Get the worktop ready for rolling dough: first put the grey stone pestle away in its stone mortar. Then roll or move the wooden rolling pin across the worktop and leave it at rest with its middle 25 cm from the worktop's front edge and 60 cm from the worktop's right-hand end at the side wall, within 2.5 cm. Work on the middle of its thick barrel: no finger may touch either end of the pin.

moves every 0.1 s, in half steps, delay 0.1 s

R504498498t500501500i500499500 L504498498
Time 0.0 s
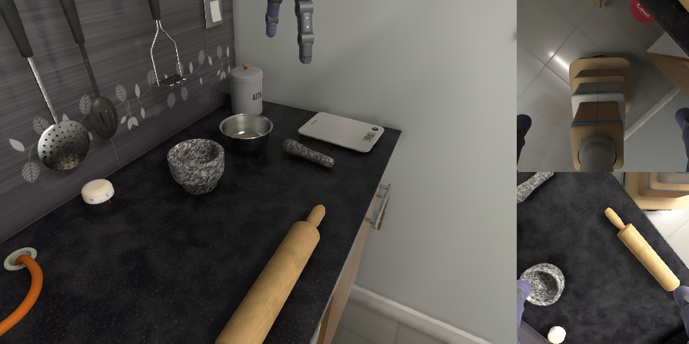C536 R509527373500600500526500403126t500426646i500574647e559449345 L562537285500600500475500597126t500575646i500426647e584459236

R508506505502504500500t500512500i500488500
R513522517502510500500
R521544532504518498500t500511499i500489499
R526562548506524496500t500507499i500490499
R528574556508528495500t500506500i500489500
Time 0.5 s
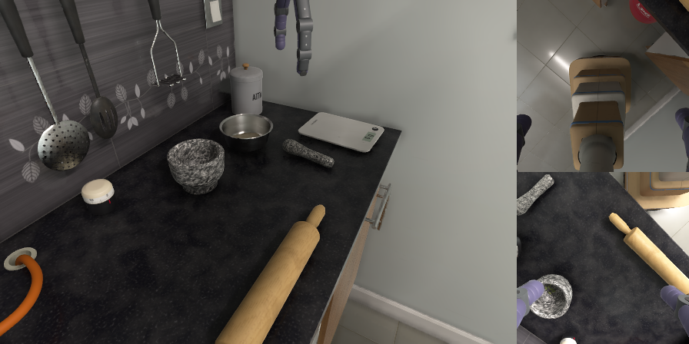C536 R512534378502600502516502401105t500439646i500560647e557451344 L563537285500600500475500597126t500575646i500426647e584459236

R531580560508530495500t500505500i500488500
R533578560506530498500t500506500i500488500
R535580561506532498500t500507500i500488500
R535578561508532499500t500508500i500488500
R533578562508532501500t500508500i500488500
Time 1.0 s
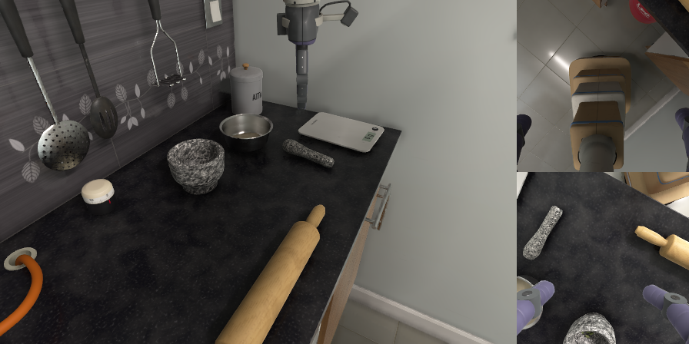C536 R520557395507600506487507401078t500449646i500543647e547463349 L562537285500600500475500597126t500575646i500426647e584459236

R533576562506530504500t500508500i500495500
R535574563506530504500t500508500i500495500
R537572563508532505500t500508500i500497500
R537574563508532505500t500501500i500498500
R537572563508530505500t500508499i500486497
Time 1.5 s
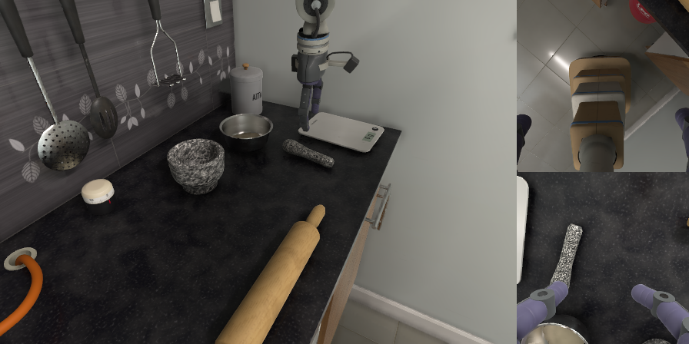C536 R529579413506599510458512410056t500461646i500534647e540477361 L562537285500600500475500597126t500575646i500426647e584459236

R533566560509528507500t500505500i500499500
R528556550509524507500
R521538536506516506500t500502500i500505501
R516520521504510504500
Rt500501500
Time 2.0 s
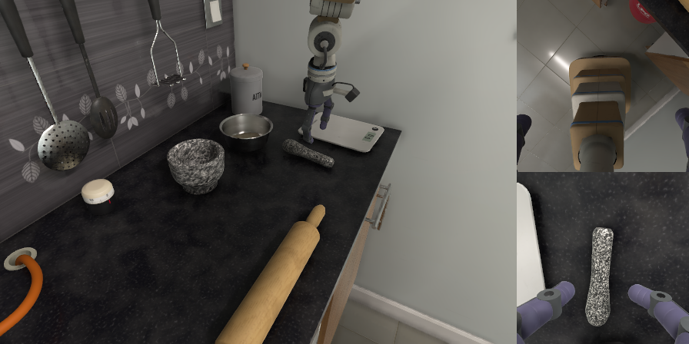C536 R535595428505599515439515422048t500466646i500531646e538490373 L562537285500600500475500597126t500575646i500426647e584459236

R504498498
hold
hold
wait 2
R504494498
R504492496
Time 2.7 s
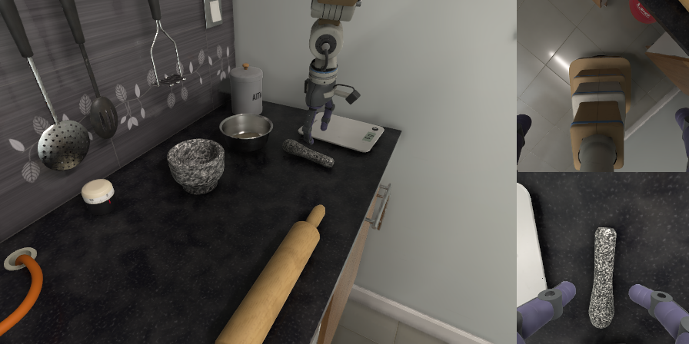C536 R536595428504599515438515423048t500467646i500532646e538491374 L562537285500600500475500597126t500575646i500426647e584459236

hold
hold
hold
R504516502
R506538506
R507554508
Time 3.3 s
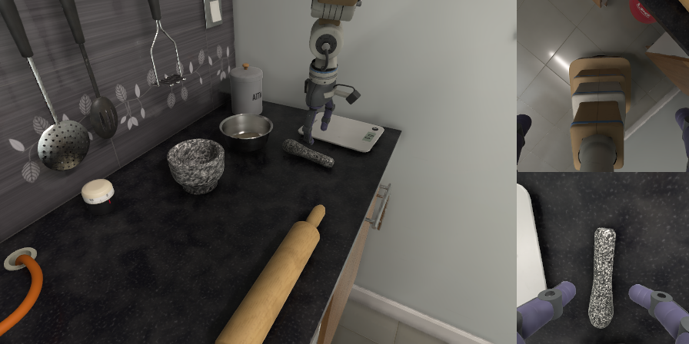C536 R536596428504599515438515423048t500467646i500532646e538492374 L563537285500600500475500597126t500575646i500426647e584459236

R507560508500502500500
R506556506
R506544504
R504530502
R504518500
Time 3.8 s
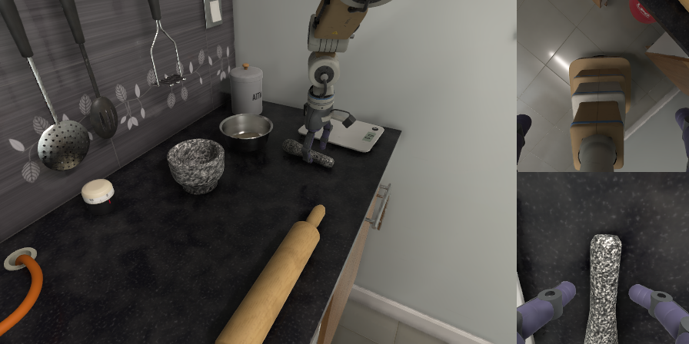C536 R537612430505599515438515423048t500467646i500532646e539504379 L562537285500600500475500597126t500575646i500426647e584459236

R504508500
Ri500501501
hold
hold
R504496502t500505500i500497501
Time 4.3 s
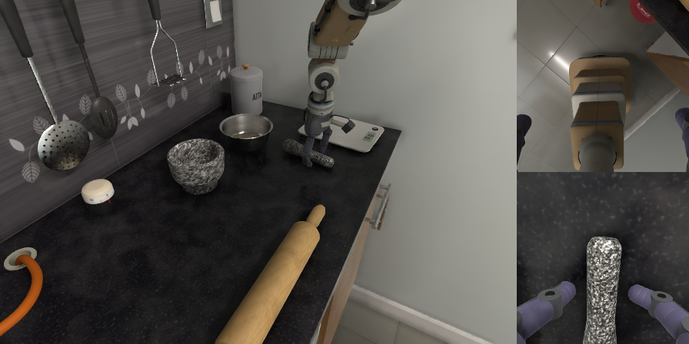C536 R537614430504599515438514423047t500467646i500531645e540506380 L563537285500600500475500597126t500575646i500426647e584459236

R502492502
R502492500
Rt500505500i500495500
Ri500495500
Rt500504500
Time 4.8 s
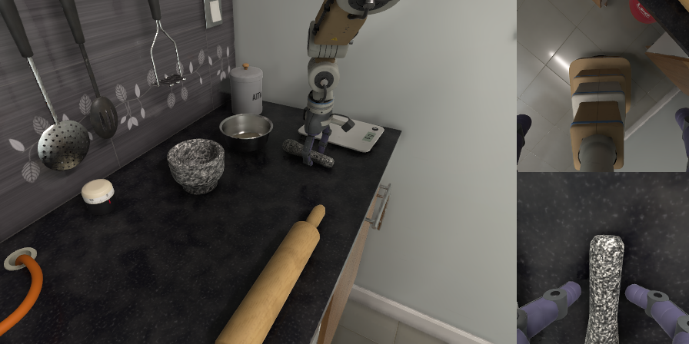C536 R537614431504599515438514423039t500473646i500528646e539506380 L562537286500600500475500597126t500575646i500426647e584459236

Rt500504500i500496500
Rt500504500i500496500
Rt500504500i500496500
Rt500504500i500496500
Rt500504500i500495500
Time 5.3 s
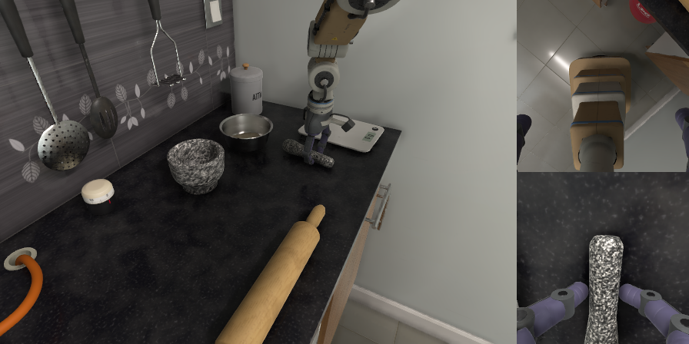C536 R537614430505599515438515423025t500479646i500521646e539506380 L562537285500600500475500597126t500575646i500426647e584459236

Rt500504499i500493498
Rt500515494i500477491
R502494498500498500500t500525487i500464480
R502480498498494496500t500527486i500461478
R500464494496492494500t500528486i500461477
R495450492495486492500
R491442491495480490500
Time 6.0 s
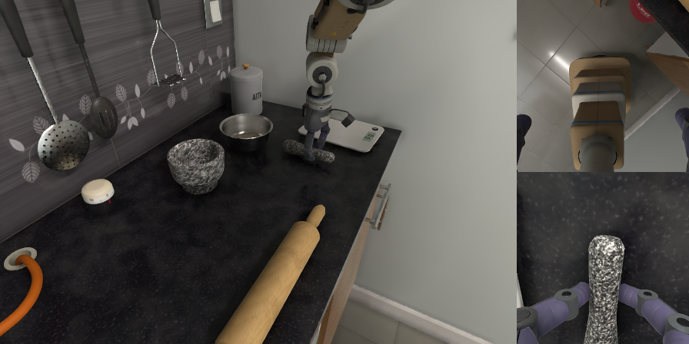C536 R536610430506599514441515421020t500482645i500519646e539503380 L562537286501600500475500597126t500575646i500426647e584459236

R485436487495474488500i500460477
R479438486497468486500
R475444486499466486500
R475450486501466486500
R473456486503464486500
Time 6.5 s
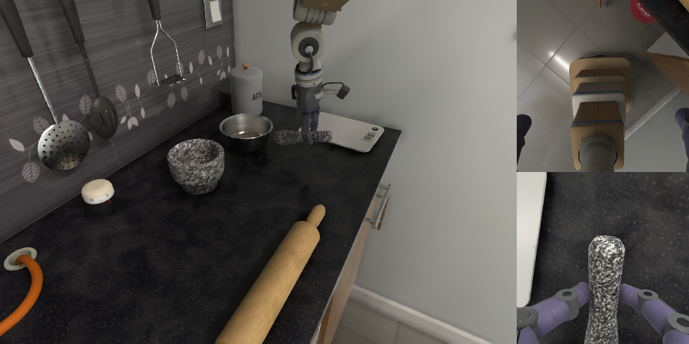C536 R531595427515598513465517408020t500483645i500519646e538495375 L562537285501600500475500597126t500575646i500426647e584459236

R473460484503464488500
R473462484505464490500
R473464484505466490500
R473462484507466489500
R473464484507464489500
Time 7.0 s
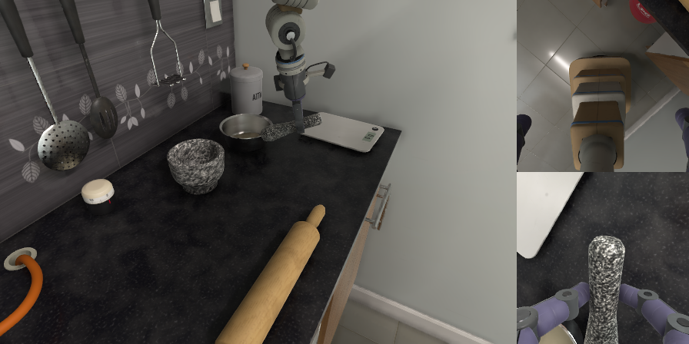C536 R523586424521595522500523403020t500483645i500519646e537493366 L562537285500600500475500597126t500575646i500426647e584459236

R473466484507464491500
R473466486507466491500
R471466486509464491500
R469468486509464491500
R469472486507466491500
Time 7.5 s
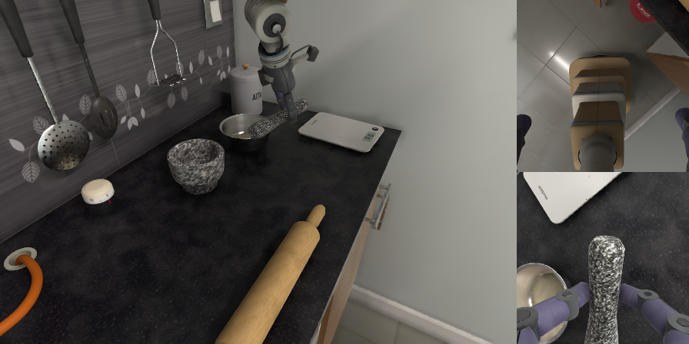C536 R515577421520591537535528411020t500483645i500519646e537493356 L562537285500600500475500597126t500575646i500426647e584459236

R467474489507464491500
R469476490507464491500
R467478489507464491500
R467480489507466491500
R463482489509464491500
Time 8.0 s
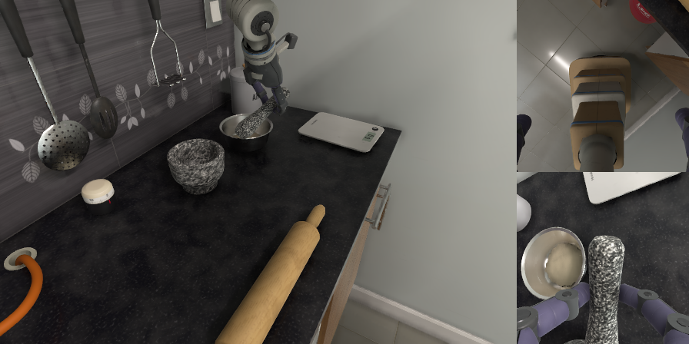C536 R505571418514586549565529429020t500483645i500519646e538495350 L562537285500600500475500597126t500575646i500426647e584459236

R463484491509464491500
R463484493509464493500
R465486493509464493500
R463488493509464491500
R463488493509466491500
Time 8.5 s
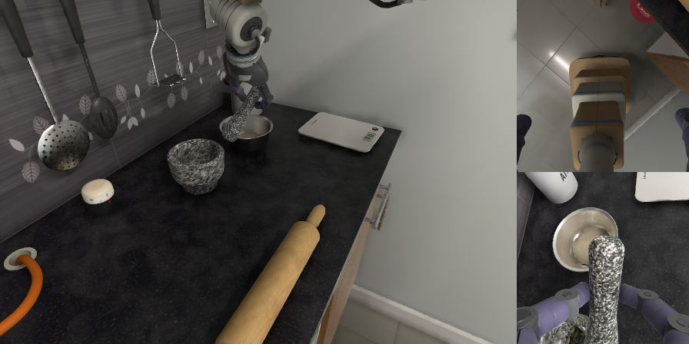C536 R493568416503581559586527458020t500483645i500519646e539499346 L562537285500600500475500597126t500575646i500426647e584459236

R463490495509466493500
R461492495511464493500
R464494497511466493500
R464496497511466493500
R464496497513464493500
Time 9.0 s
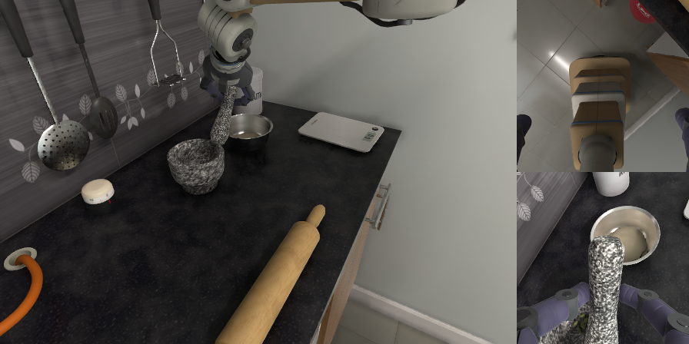C536 R481567416489575565597522491020t500483645i500519646e539503345 L562537285500600500475500597126t500575646i500426647e584459236

R462496497514466495500
R462498497514466495500
R464498497516464495500
R464498497516464497500
R466498497514466499500
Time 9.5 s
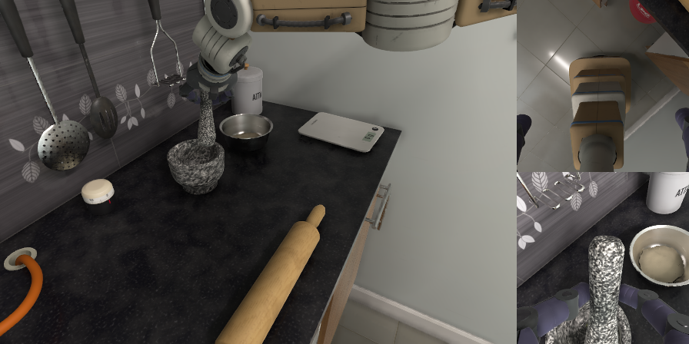C536 R469568415472567568596514526020t500483645i500519646e540511344 L562537285500600500475500597126t500575646i500426647e584459236

R468498499512468499500
R476496498510476499500
R486496499508484501500
R496496498504490502500
R502494498
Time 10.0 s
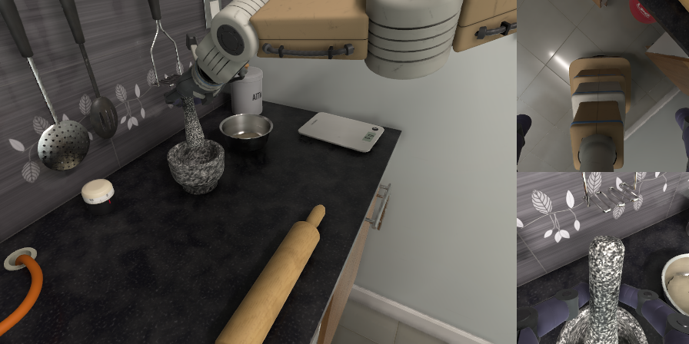C536 R460569415455560566586509550020t500483645i500519646e542517344 L562537285500600500475500597126t500575646i500426647e584459236

hold
hold
hold
hold
R508494499
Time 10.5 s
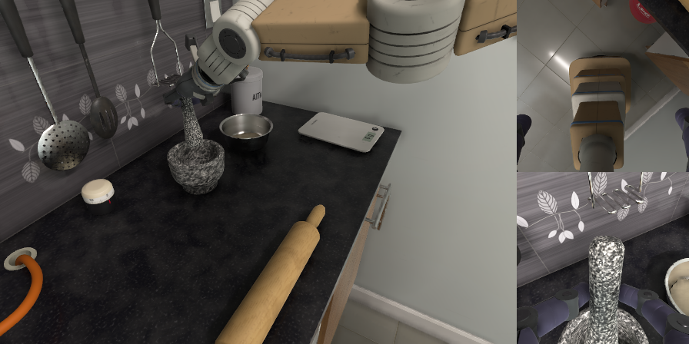C536 R460569415454560566585509551020t500483645i500519646e542517344 L562537285500600500475500597126t500575646i500426647e584459236

hold
hold
hold
R506512494
R507534489
R507556491
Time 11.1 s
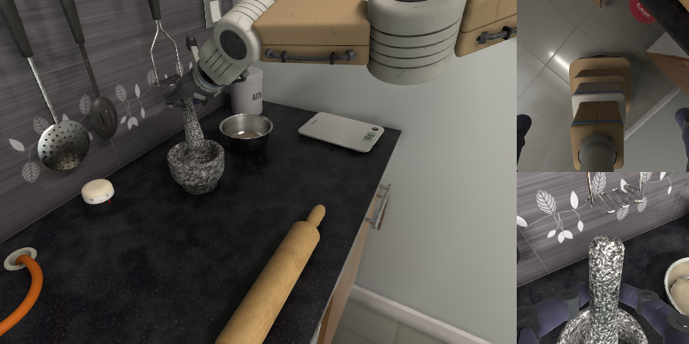C536 R460570415454560566585509551020t500483645i500519646e542518344 L562537285500600500475500597126t500575646i500426647e584459236

R506570494
R502566500496500498500
R500552506490500495500
R501536508487498493500
R499516508487498493500
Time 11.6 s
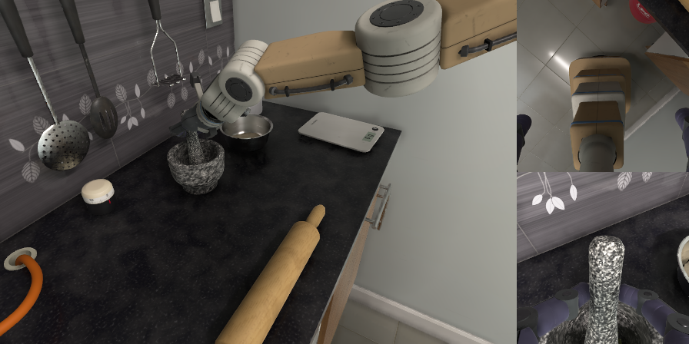C536 R460588415456563564586509551020t500483645i500519646e542524353 L562537285500600500475500597126t500575646i500426647e584459236

R502504506487498493500
R504498502492498497500
R506496500496498498500
hold
hold
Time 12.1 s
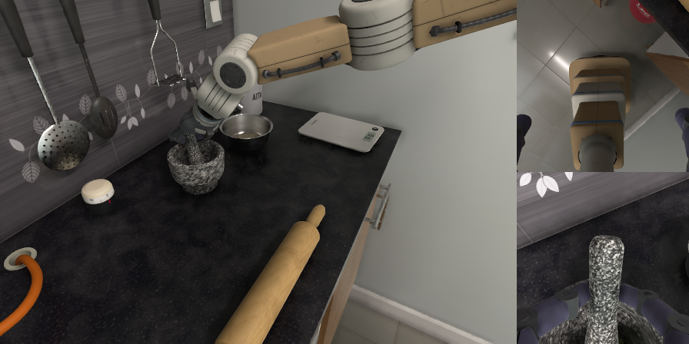C536 R458592417458570558585509551020t500483645i500519646e541521366 L563537285500600500475500597126t500575646i500426647e584459236

hold
hold
R510494497t500520491i500468484
R508496497t500507497i500488496
R508496499t500499500i500501500
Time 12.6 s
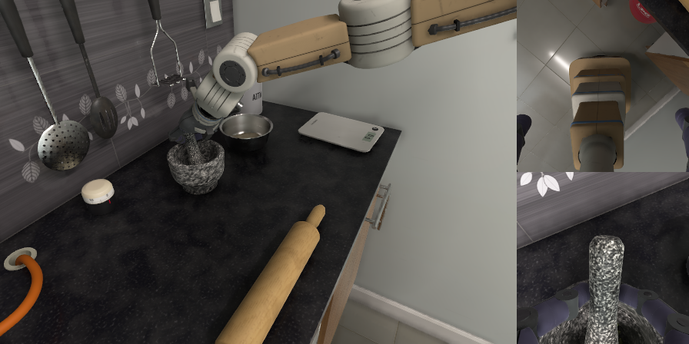C536 R458592417458570558585509551020t500482645i500519646e541521366 L562537285500600500475500597126t500575646i500426647e584459236

Rt500497500i500503500
Rt500496500i500505500
R510494497500502500500t500482500i500517500
R515488487498506498500t500474500i500524500e498492506
R524478474494510494500t500479500i500520500e492482477
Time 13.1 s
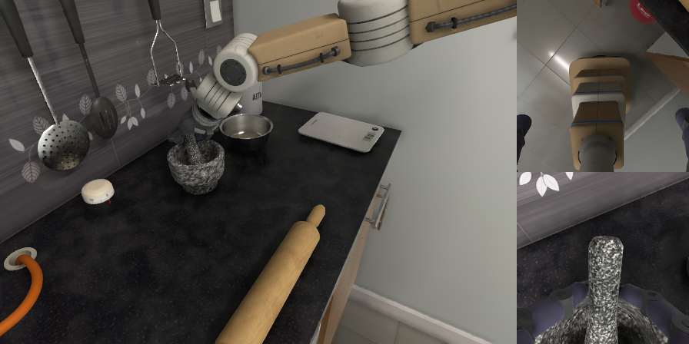C536 R458592417459570558586509551034t500475645i500526646e541521369 L562537285500600500475500597126t500575646i500426647e584459236

R535472455489516491500i500511500
R543470438485520489500
R549476430481524489500
R550484426479528490500
R550492426477528492500
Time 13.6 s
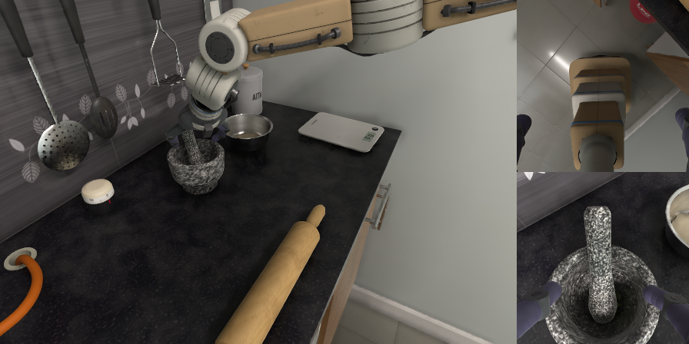C536 R465587404473579555593507536074t500454645i500545647e538513358 L562537285501600500475500597126t500575646i500426647e584459236

R550500424475528494500
R552504422474528496500
R550502420474528496500
R550502418475528494500
R550502418475530494500
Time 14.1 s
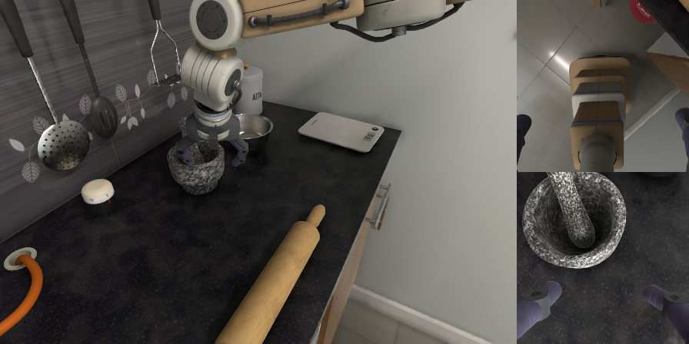C536 R477588383489591540599508509074t500454645i500545647e538506349 L562537285501600500475500597126t500575646i500426647e584459236

R548502418477530494500
R548504416477530492500
R547504414477530492500
R548502416477530492500
R546502418477528492500
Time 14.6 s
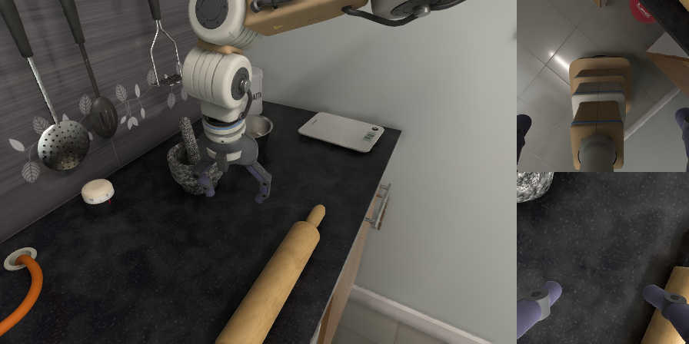C536 R489590360504598520598501479074t500454645i500545647e539501343 L562537285501600500475500597126t500575646i500426647e584459237

R544500418477528492500
R544502420477530492500
R540502427479528494500
R533500441484520495500
R523498462490514497500
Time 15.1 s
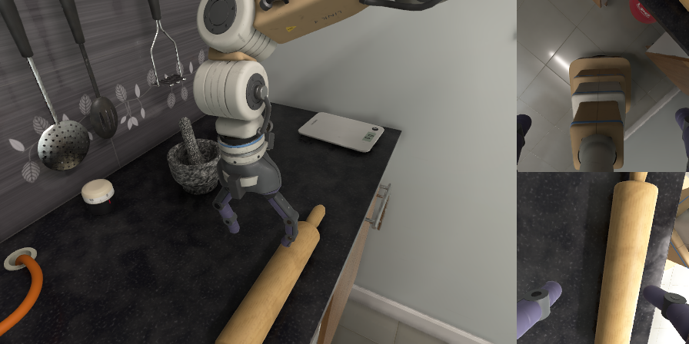C536 R500592338513599498588487455074t500454645i500545647e541497338 L562537285501600500475500597126t500575646i500426647e584459237

R513498481494508498500
R508498493
hold
hold
R508514497
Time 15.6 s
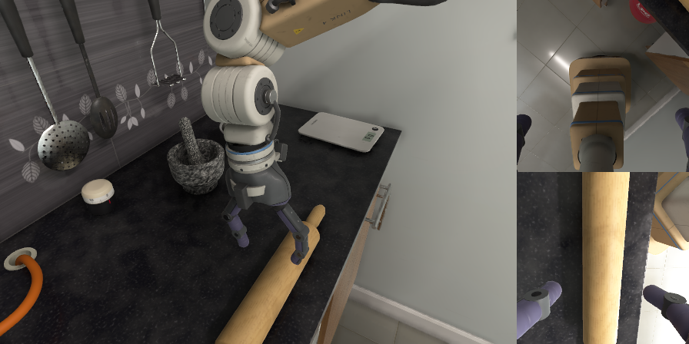C536 R502592333514599492585484450074t500454645i500545647e541496337 L562537285500600500475500597126t500575646i500426647e584459237

R510536497500498500500e495544510
R512552495e497560512
R516558495
R514554495500500500500
R514544495
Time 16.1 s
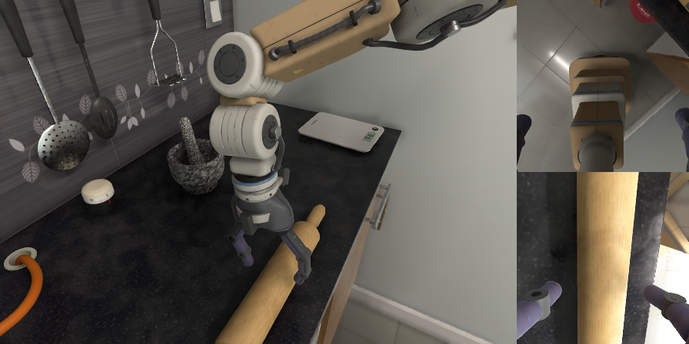C536 R504604332515599492585483451074t500454645i500545647e541506337 L562537285500600500475500597126t500575646i500426647e584459237

R510530497
R508518497e501530516
R506508498
hold
hold
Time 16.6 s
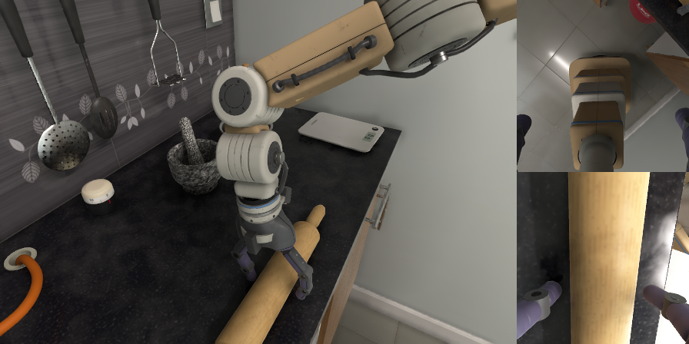C536 R505611331515599492585483451074t500454645i500545647e542513340 L562537285500600500475500597126t500575646i500426647e584459237

R506498500t500506501i500495500
hold
hold
R506496500t500505500i500495500
Rt500505500i500495500
Rt500505500i500495500
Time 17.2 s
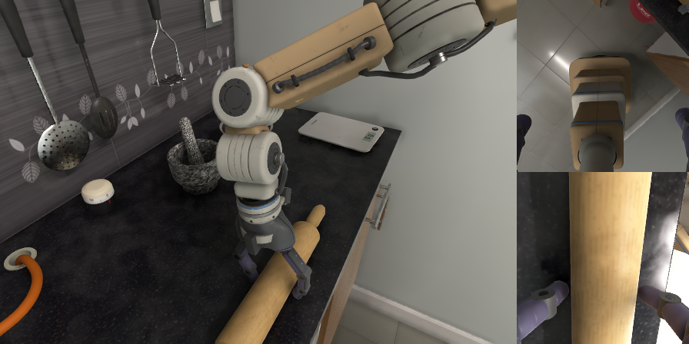C536 R505612331515599492585483451061t500461646i500539647e542514341 L563537285500600500475500597126t500575646i500426647e584459237

Rt500505500i500495500
Rt500505500i500495500
Rt500506500i500495500
Rt500506498i500491498
Rt500517495i500474493
R506494500t500527490i500460484
R506480500500500502500t500530489i500457482
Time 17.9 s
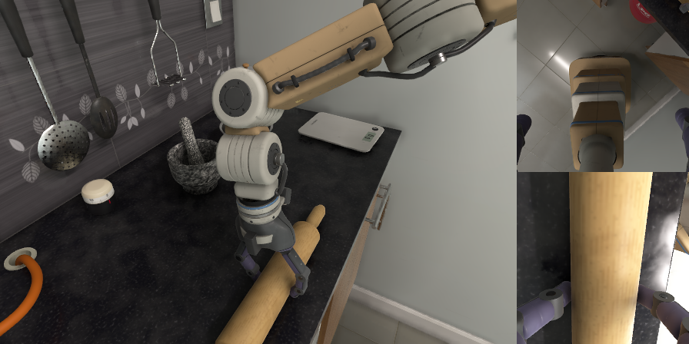C536 R505612331515599492585483451049t500468646i500533646e542514341 L562537285500600500475500597126t500575646i500426647e584459237

R504464502502500504500t500531489i500457482
R497450510504500506500
R490440523505500508500
R478450546505498508500
R465468569505498508500
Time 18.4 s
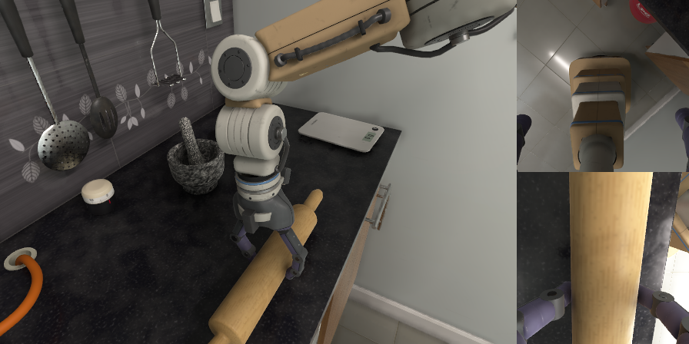C536 R502602335510599494586489451047t500469646i500533646e543506334 L563537285500600500475500597126t500575646i500426647e584459236

R458488582505498508500
R459500586505500508500
R461508585507500511500
R465510585509500517500
R466512581512502519500
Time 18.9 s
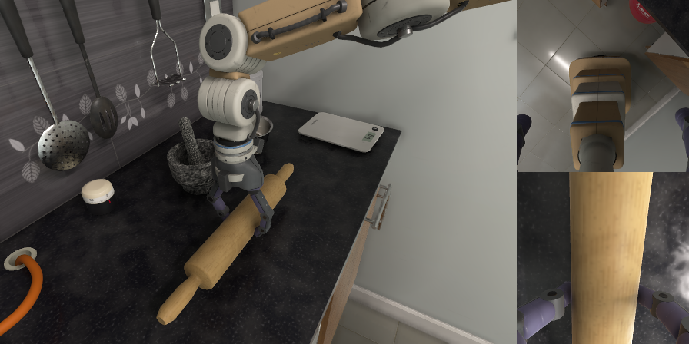C536 R489603358502600499587498451047t500469646i500533646e538508350 L562537286500600500475500597126t500575646i500426647e584459236

R472512574512502519500
R478508558509500515500
R489504537507500511500
R495498518
hold
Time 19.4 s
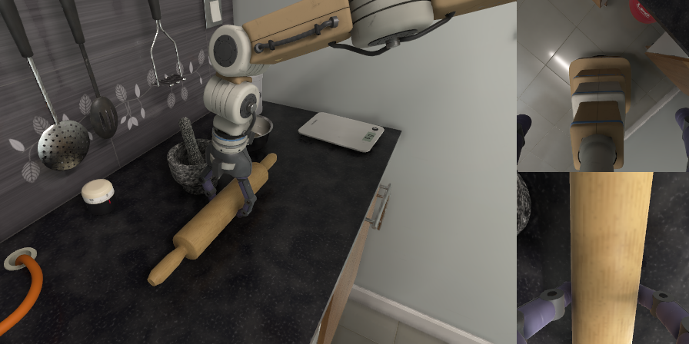C536 R482607374488599507586514451047t500469646i500533646e538512356 L562537286500600500475500597126t500575646i500426647e584459236

hold
R508492495500500502500
R508492497
hold
R506494500
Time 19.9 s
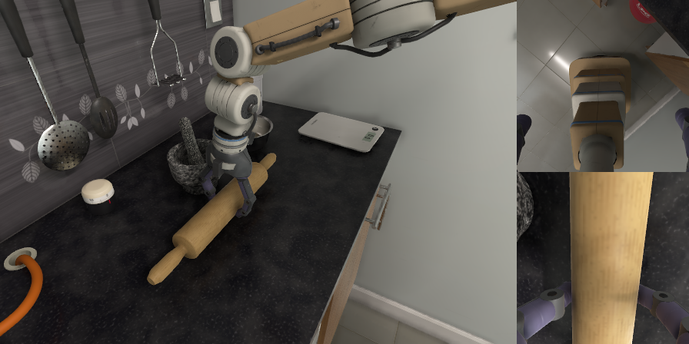C536 R482607374487599507586515451047t500469646i500533646e538512355 L562537285500600500475500597126t500575646i500426647e584459236

R504506500500502500500
R504518500
R504518500
R504512498
R506502498
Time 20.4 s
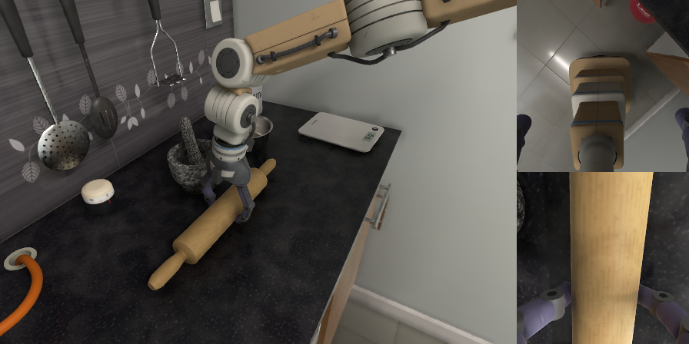C536 R481611375488599507585514450047t500469646i500533646e539516360 L562537286500600500475500597126t500575646i500426647e584459236

hold
hold
hold
R508498497t500523493i500466488
Rt500508498i500488498
Rt500499500i500501500
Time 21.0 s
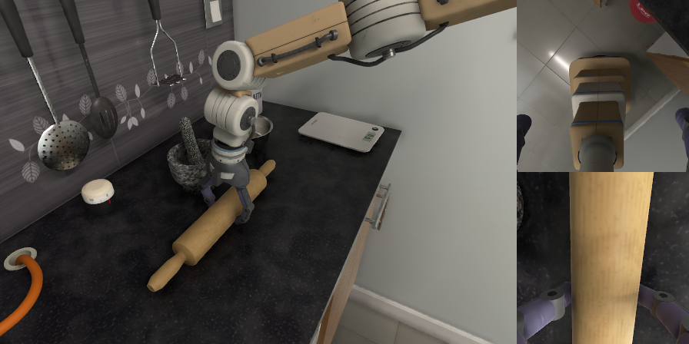C536 R481612375488599507585514450047t500469646i500533646e539517362 L562537285500600500475500597126t500575646i500426647e584459236

Rt500497500i500503500
Rt500496500i500505500
Rt500487500i500513500
Ri500510500
Rt500492500i500506500
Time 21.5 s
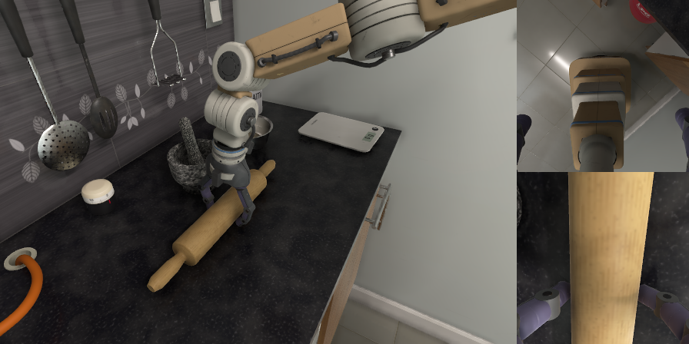C536 R481612375488599507585514450060t500462646i500539646e539518362 L562538285501600500475500597126t500575646i500426647e584459236

hold
hold
R508492499
R510478497
R512462495
R513442493
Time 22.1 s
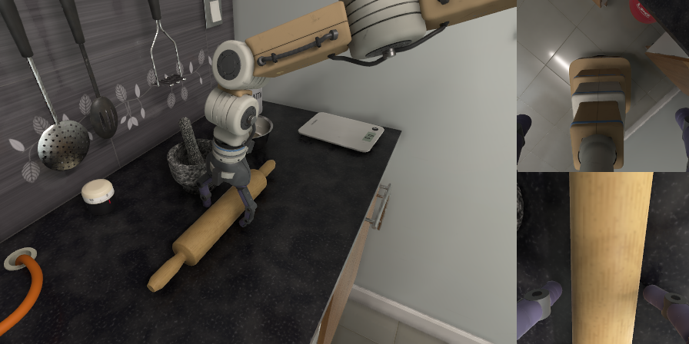C536 R481611375487599507585514450074t500454646i500545646e539516360 L562537286500600500475500597126t500575646i500426647e584459236

R517428493
R517414493
R515416493
R514430495
R512452495
